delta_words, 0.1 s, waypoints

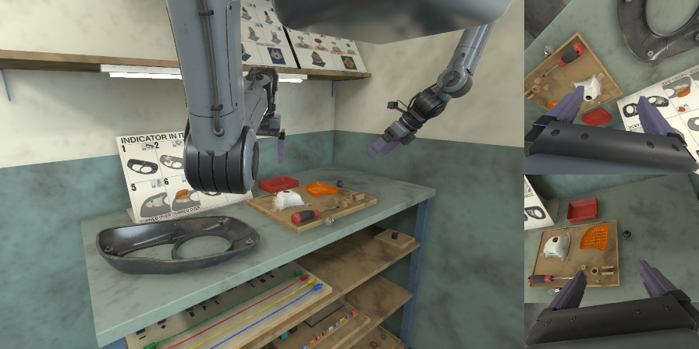R 401 177 925, -47 76 46, 75 6 66, 94. L -3 156 769, -3 97 25, -99 -6 13, 94. Base. Camera 1217, -1 26 96, 100 2 0

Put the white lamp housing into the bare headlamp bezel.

R left 29 up 7 away 8 tipaway 5 ccw 7 tipleft 1 L right 5 up 2 away 6 tipaway 3 cw 16 tipleft 4 B500500500
